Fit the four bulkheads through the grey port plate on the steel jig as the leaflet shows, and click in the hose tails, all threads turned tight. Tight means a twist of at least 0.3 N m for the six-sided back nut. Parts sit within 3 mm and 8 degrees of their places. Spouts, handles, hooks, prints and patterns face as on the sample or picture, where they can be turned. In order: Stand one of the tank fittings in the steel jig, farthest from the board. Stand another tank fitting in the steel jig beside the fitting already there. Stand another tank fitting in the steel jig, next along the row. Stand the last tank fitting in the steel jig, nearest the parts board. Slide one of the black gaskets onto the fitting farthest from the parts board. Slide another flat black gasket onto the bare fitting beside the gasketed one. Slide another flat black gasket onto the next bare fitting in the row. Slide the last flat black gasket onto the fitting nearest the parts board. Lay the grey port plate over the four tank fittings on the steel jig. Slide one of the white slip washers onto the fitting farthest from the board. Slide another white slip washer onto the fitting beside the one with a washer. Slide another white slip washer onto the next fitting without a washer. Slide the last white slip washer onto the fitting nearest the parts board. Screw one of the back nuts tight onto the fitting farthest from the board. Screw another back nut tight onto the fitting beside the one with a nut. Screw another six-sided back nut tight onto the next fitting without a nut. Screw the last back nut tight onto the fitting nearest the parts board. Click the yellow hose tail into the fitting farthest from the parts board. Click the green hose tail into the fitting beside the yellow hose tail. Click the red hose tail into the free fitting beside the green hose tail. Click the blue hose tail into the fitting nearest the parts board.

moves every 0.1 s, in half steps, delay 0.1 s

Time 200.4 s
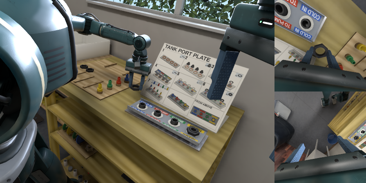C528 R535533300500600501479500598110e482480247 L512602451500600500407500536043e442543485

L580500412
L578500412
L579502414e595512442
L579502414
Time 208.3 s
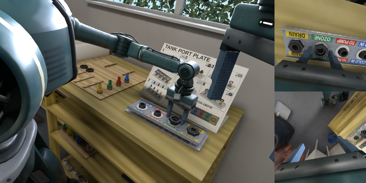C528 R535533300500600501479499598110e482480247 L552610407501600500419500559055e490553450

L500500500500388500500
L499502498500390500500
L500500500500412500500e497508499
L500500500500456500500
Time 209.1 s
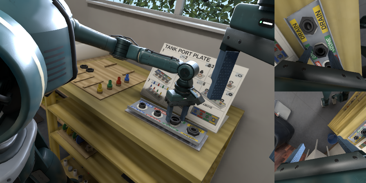C528 R535533300500600501479499598110e482480247 L552610407501600500404501473054e489556449

hold
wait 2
L500500500500500500492
L500500500500524500500
L500500500500568500500
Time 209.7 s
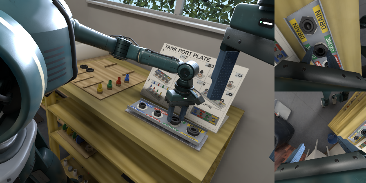C528 R535533300500600501479500598110e482480247 L552610407500600500404500473043e489556449

L500500500500600500500
L500500500500610500500e504484505
L500500500500610500500
L500500500500612500500
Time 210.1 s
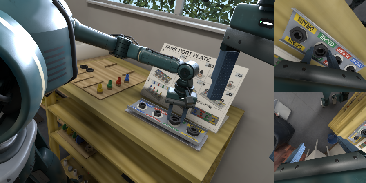C528 R535533300500600501479500598110e482480247 L552610407500600500406500533043e489554450

L500500500500612500500
L500500500500612500500
L500500500502612499500e503484503
L500500500502612499500
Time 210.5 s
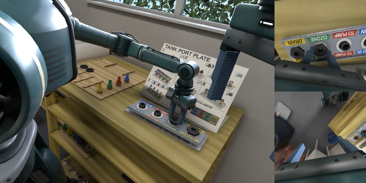C528 R535533300500600501479499598110e482480247 L552610407500600500458501591043e490552450

L500500500500612500500
L500500500501612502500
L500500500502610499500
L500500500502610499500e502484504
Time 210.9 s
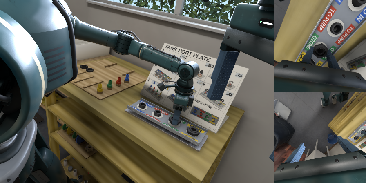C528 R535533300500600501479500598110e482480247 L552610407500600500537500593043e490550451

L500500500500612500500
L501500502500612500500
L501498502502612499500
L501498502502612499500
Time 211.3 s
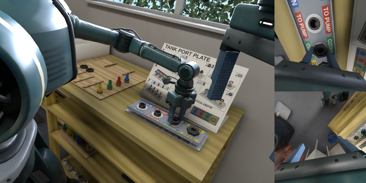C528 R535533300500600501479499598110e482480247 L552611407500600500592500538043e491548451

L501498502502612499500
L501498502501612497500e502486504
L501498502501612497500
L503498501502612499500
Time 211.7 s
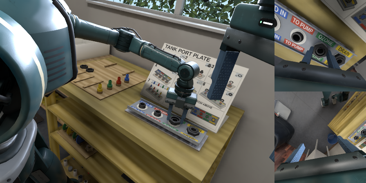C528 R535533300500600501479499598110e482480247 L552611407500600500591500460043e491547451

L503498501502610499500
L503498501500610500500
L503498501499612498500
L503498501501612497500e503488501
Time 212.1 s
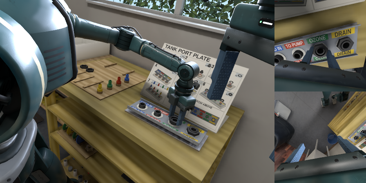C528 R535533300500600501479500598110e482480247 L552611407499600500535500406043e491546451

L502498499501588497500
L502498499499546498500
hold
hold
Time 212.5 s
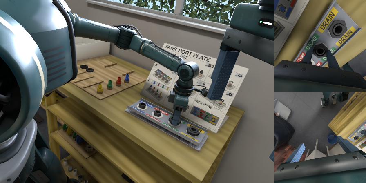C528 R535533300500600501479500598110e482480247 L552611407500600500476500403043e492544451

hold
L504498498502500499512
hold
hold
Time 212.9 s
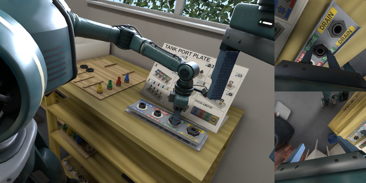C528 R535533300500600501479500598110e482480247 L552611407500600500475500403049e492544451

L498502501
L498502501499474498500
L498502501497432499500
L500500500498402501500
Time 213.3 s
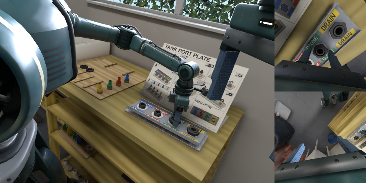C528 R535533300500600501479499598110e482480247 L552611407501600500488500401055e492544451

L500500500500390500500e503502497
L500500500500388500500
L500500500500388500500
L498500501498388501500
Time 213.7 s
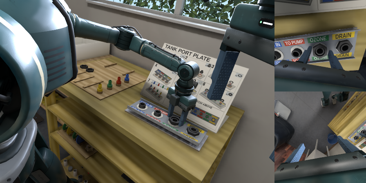C528 R535533300500600501479499598110e482480247 L552611407501600500562500421055e491545451

L499500498498390501500e498504501
L500500500500390500500
L500500500500388500500
L500500500500388500500
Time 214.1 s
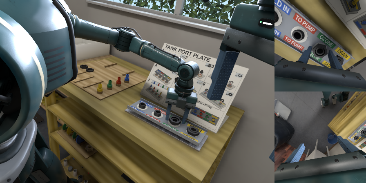C528 R535533300500600501479499598110e482480247 L552611407500600500599500489055e491547451

L500500500500388500500e499504498
L500500500500388500500
L500500500500388500500
L500502500498390501500
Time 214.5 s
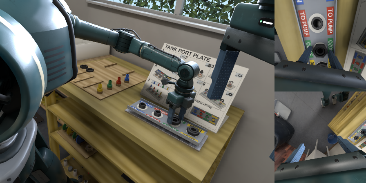C528 R535533300500600501479500598110e482480247 L552611407500600501576499565055e491548451

L500502500498390501500e498506501
L500500500500388500500
L500498500500388500500
L500500500500388500500
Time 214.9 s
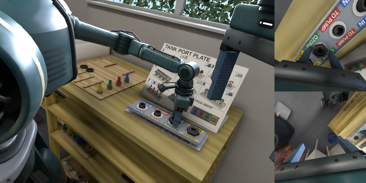C528 R535533300500600501479499598110e482480247 L552611407500600500506500600055e490550450

L500500500500390500500e497508499
L498502501500390500500
L500500500499388498500
L500500500499388498500
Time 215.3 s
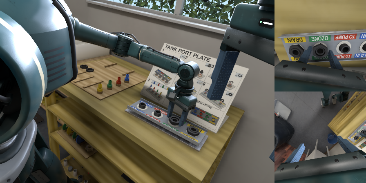C528 R535533300500600501479499598110e482480247 L552611407500600500433500574055e490552450

L500500500500388500500e498508496
L500500500500388500500
L500500500500388500500
L499502498500414500500
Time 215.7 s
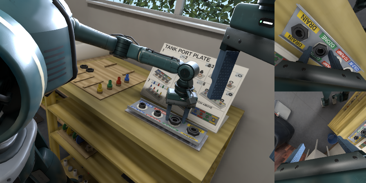C528 R535533300500600501479500598110e482480247 L552610407501600500400501502055e489555449

L500500500500456500500
hold
hold
L500500500500500500481
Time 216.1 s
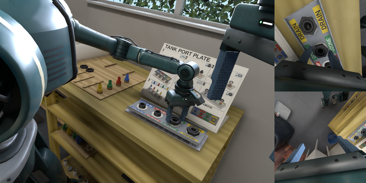C528 R535533300500600501479500598110e482480247 L552611407500600500404500473055e489557449

hold
hold
hold
hold
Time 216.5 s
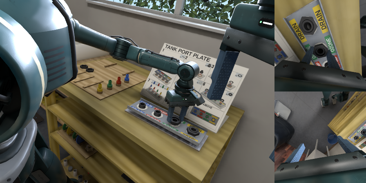C528 R535533300500600501479499598110e482480247 L552611407500600500404500473043e489557449

L500500500500500500492
L500500500500524500500e502490504
L500500500500568500500
L500500500500600500500
L500500500500610500500
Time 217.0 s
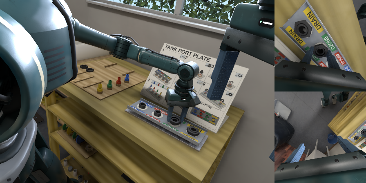C528 R535533300500600501479500598110e482480247 L552611407500600500400500503043e489555449

L500500500500612500500
L500500500500612500500e504484505
L500500500500610500500
L500500500500610500500
